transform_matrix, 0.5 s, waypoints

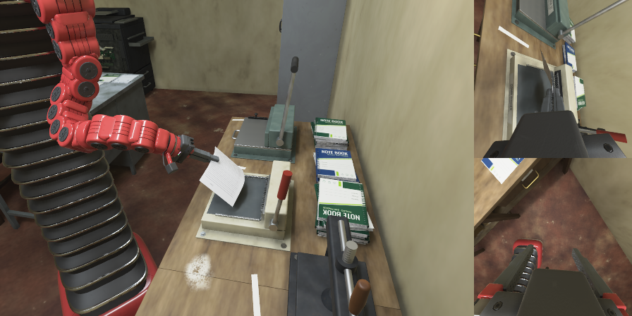R 622 -356 1169, 0 0 -100, 0 -100 0, 80. L 429 428 983, 16 82 -56, 43 45 78, 2. Camera 1107 73 1495, -70 45 -55, 55 83 -2
right matrix: 1.000 0.000 -0.001 0.622 0.000 -1.000 0.002 -0.356 -0.001 -0.002 -1.000 1.169; gripper: 0.080
left matrix: -0.890 0.427 0.159 0.429 0.362 0.451 0.816 0.428 0.276 0.784 -0.556 0.983; gripper: 0.002

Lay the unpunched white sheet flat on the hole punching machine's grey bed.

right matrix: 1.000 0.000 -0.001 0.622 0.000 -1.000 0.001 -0.356 -0.001 -0.001 -1.000 1.169
left matrix: -0.895 0.398 0.204 0.305 0.373 0.412 0.832 0.551 0.247 0.820 -0.517 0.990; gripper: 0.000
